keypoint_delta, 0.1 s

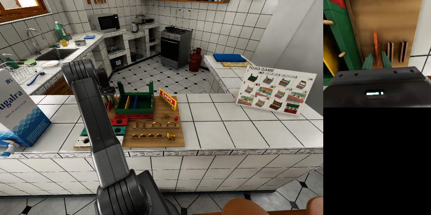R -386 615 745, 0 100 0, -100 0 -2, 26. Base. Head -32 42. Camera 675, 0 67 74, 100 0 0

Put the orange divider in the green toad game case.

R501502500499500500499499500 B500500500
